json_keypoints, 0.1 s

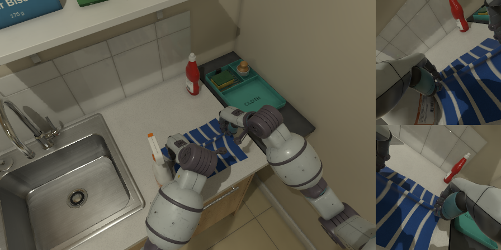R 628 -342 62, 10 -1 -100, 99 -8 10, 0, tips 22 50 153, 30 67 155, 6 62 154. L 646 -115 63, 11 8 -99, -99 8 -10, 0, tips 22 -53 151, 30 -72 154, 6 -67 152. Base. Camera 250 103 934, 47 -32 -82, -59 -81 -3
{"right": {"points": [616.5, -341.1, 181.5, 618.1, -341.6, 61.1, 637.9, -343.2, 63.0], "thumb": [21.7, 50.0, 153.4], "index": [29.7, 67.2, 154.9], "middle": [6.1, 61.9, 153.9]}, "left": {"points": [633.3, -124.9, 182.2, 636.5, -114.4, 62.3, 656.4, -115.9, 64.3], "thumb": [22.3, -53.2, 150.8], "index": [29.6, -71.5, 154.3], "middle": [5.9, -67.0, 152.0]}, "base": [0.0, 0.0, 0.000]}

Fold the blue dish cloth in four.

{"right": {"points": [617.2, -341.3, 180.5, 618.7, -341.9, 60.1, 638.5, -343.5, 62.0], "thumb": [23.9, 73.4, 144.3], "index": [28.8, 52.3, 148.7], "middle": [6.6, 55.9, 150.9]}, "left": {"points": [634.5, -125.3, 180.8, 637.5, -114.4, 60.9, 657.4, -115.9, 62.9], "thumb": [23.3, -66.9, 145.2], "index": [29.1, -57.3, 148.9], "middle": [6.0, -65.2, 151.2]}}
